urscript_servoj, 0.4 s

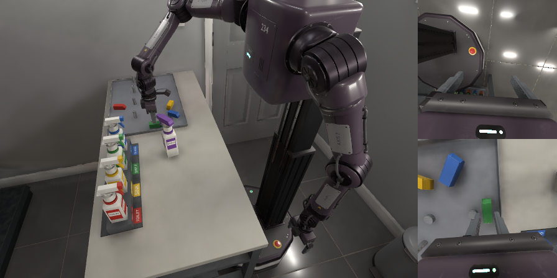R joints 83 52 -123 83 -51 0 126, 467 -350 905, 0 0 -100, 6 100 0, 31. L joints -22 21 -58 35 8 -6 59, -59 280 568, -1 0 -100, 0 100 0, 110. Torso joints 903. Base. Camera 453 595 1625, -20 -70 -69, -96 28 0
servoj([1.4522, 0.9049, -2.1532, 1.4457, -0.8883, 0.0043, 2.1967]) # right
rq_move(184) # right
servoj([-0.3895, 0.3634, -1.0075, 0.6068, 0.1358, -0.1015, 1.0281]) # left
rq_move(0) # left
set_torso([0.903])
set_base([0.000, 0.000, 0.0000])

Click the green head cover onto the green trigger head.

servoj([1.3775, 0.8585, -2.1506, 1.3702, -0.8329, 0.0085, 2.1762]) # right
servoj([-0.3894, 0.3629, -1.0076, 0.6058, 0.1360, -0.1010, 1.0282]) # left
set_base([0.000, 0.000, 0.0001])
